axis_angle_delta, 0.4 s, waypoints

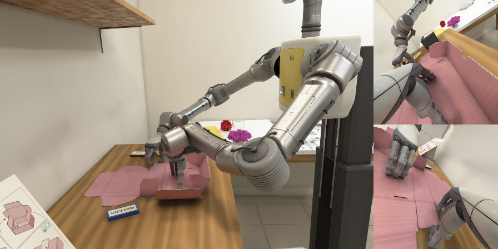R 675 -154 8, 9 15 -98, 58 79 18, 23, tips 15 23 122, 17 77 123, 7 47 80, -11 43 71. L 555 44 16, -2 -3 -100, -8 100 -3, 104, tips 9 9 133, 25 -113 135, 6 -115 135, -11 -114 131. Base. Camera 525 1009 489, 0 -97 -25, -100 2 -5

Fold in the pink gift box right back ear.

right position: 0.0 1.0 2.7; rotation: 0.36 0.74 0.57 0.5; gripper: 1.0; thumb: 0.1 0.4 0.0; index: 0.0 0.0 0.1; middle: 0.0 0.0 0.0; ring: 0.0 0.0 0.0
left position: -0.3 0.1 -1.1; rotation: -0.29 0.85 -0.44 0.8; gripper: 9.2; thumb: 0.1 -0.7 0.1; index: 0.0 0.0 0.0; middle: 0.0 -0.5 0.0; ring: 0.0 0.0 0.0
base: 0.0 0.0 0.0
